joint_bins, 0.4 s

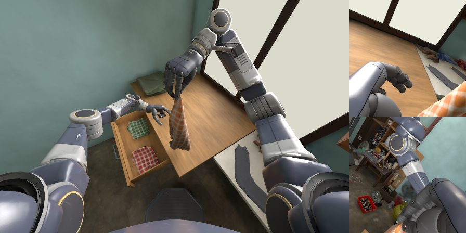R joints 14 82 -47 67 127 -110 -61, 399 -4 1247, -28 28 -92, -65 66 39, 0, tips 11 42 123, 21 48 125, 4 47 125, -13 47 122, -27 49 109. L joints 18 67 -108 22 -13 85 135, 521 57 941, -71 -55 -44, -61 79 0, 56, tips 15 -11 124, 23 -82 125, 6 -83 126, -10 -40 66, -21 -39 60. Torso joints 653. Base. Head 0 52. Camera 110 0 1507, 61 0 -79, 0 -100 0

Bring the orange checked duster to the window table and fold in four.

128 128 128 128 128 128 128 0 128 128 128 128 128 128 128 128 128 128 128 128 128 128 128 128 128 128 128 128 128 128 151 128 128 128 128 128 128 128 128 128 128 128 128 128 128 128 128 128 128 128 128 128
